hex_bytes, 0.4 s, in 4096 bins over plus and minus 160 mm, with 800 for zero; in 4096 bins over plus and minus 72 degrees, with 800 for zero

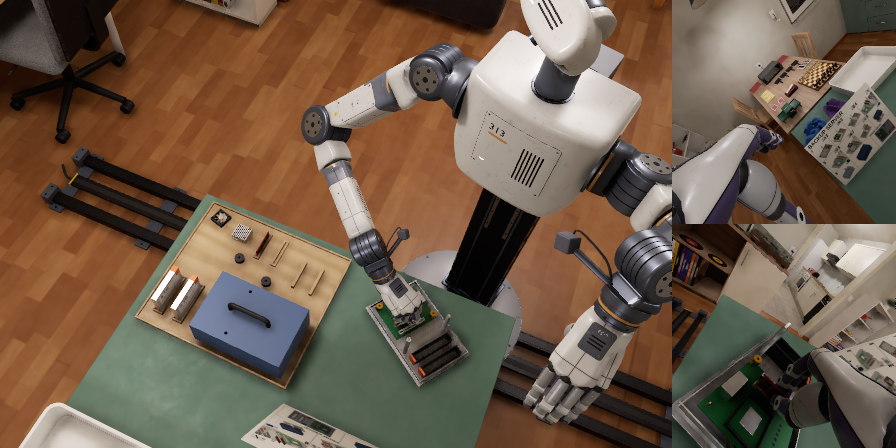R 210 1445 604, 11 98 -17, 69 -20 -70, 0, tips 19 41 123, 23 56 126, 8 53 124, -10 43 56, -22 42 51. L 336 884 285, 0 100 0, 62 0 79, 96, tips 15 12 123, 21 -106 124, 4 -106 125, -13 -107 122, -28 -104 102. Base. Camera 1487, 2 86 51, 100 -3 0

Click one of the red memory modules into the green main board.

81180A7D985180387EF487FB76982A7F687181D80F85A819800800800800800800800800800800800800000800800800800800800800800800800800800800800800800800800
